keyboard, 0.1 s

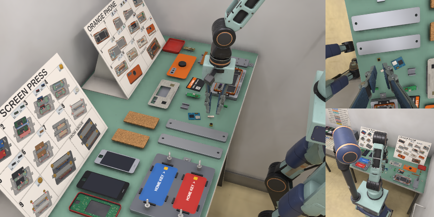R 185 860 1031, 0 100 1, -98 0 20, 20. Base. Camera 933, 1 64 76, 100 -2 0

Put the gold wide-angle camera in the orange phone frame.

> f6 s1
